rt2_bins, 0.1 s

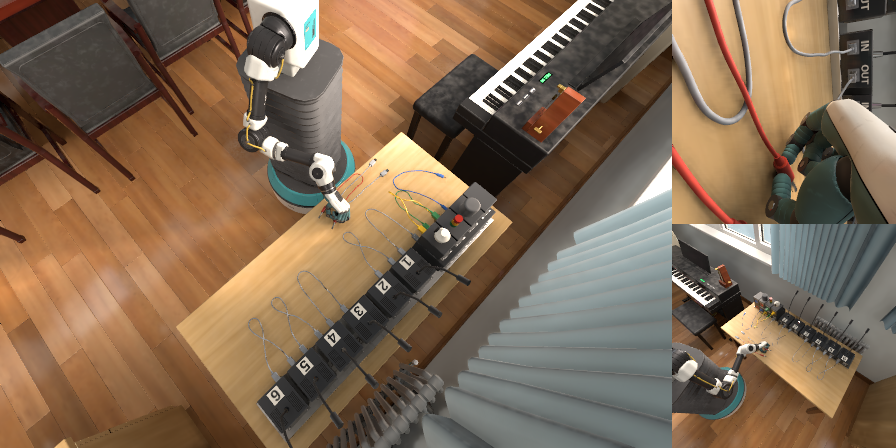R 415 -468 1, 4 -60 -80, 100 6 0, 2, tips 17 34 107, 19 59 108, 6 43 75, -10 40 66, -21 39 60. Base. Camera 624 -871 1199, -16 31 -94, 89 45 0

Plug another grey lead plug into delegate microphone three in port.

0 130 133 136 128 128 138 255 128 131 126 128 125 127 128 128 127 128 128 126 128 128 127 128 128 128
